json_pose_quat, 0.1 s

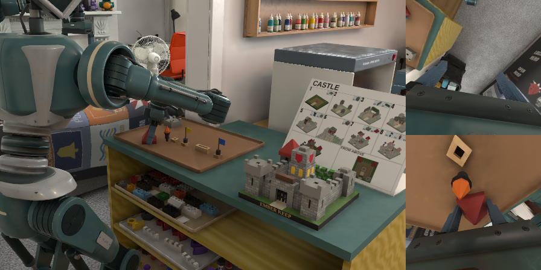R 390 -133 821, -13 24 -96, -87 -49 0, 54. L 478 233 1102, 0 0 -100, 0 100 0, 110. Base. Camera -820 -830 1322, 88 35 -33, 38 -93 2
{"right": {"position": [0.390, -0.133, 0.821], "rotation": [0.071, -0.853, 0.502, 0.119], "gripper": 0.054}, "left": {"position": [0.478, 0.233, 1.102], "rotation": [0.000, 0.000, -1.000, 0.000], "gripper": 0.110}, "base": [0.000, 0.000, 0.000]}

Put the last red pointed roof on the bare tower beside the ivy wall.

{"right": {"position": [0.390, -0.133, 0.833], "gripper": 0.048}}
